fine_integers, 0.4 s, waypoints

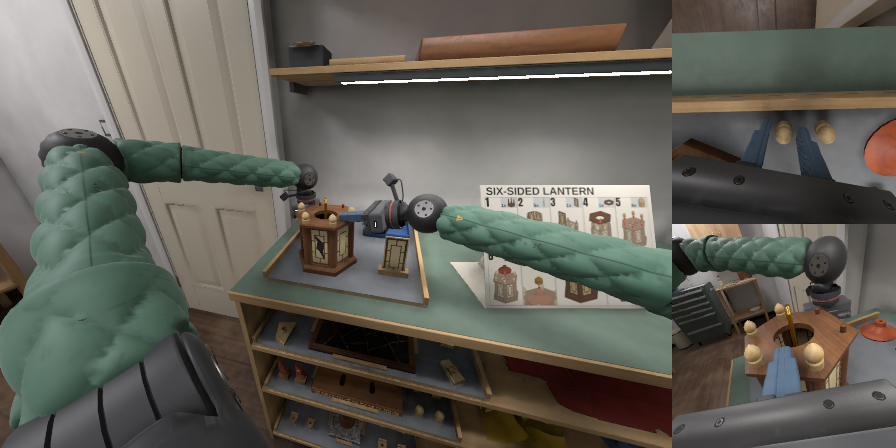R 529 445 176, -30 92 -23, 95 31 0, 0. L 574 669 30, 0 0 -100, 96 28 -1, 33. Base. Camera 123 71 420, 64 64 -43, 71 -71 0
52906,44521,17615,-11138,-15354,-8788,0,57394,66897,2999,-18790,-25145,71,3317,0,0,0

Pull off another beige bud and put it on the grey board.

52873,44572,16684,-11299,-15572,-8620,0,57318,66772,7984,-19550,-24566,-15,3317,-1,-7,1
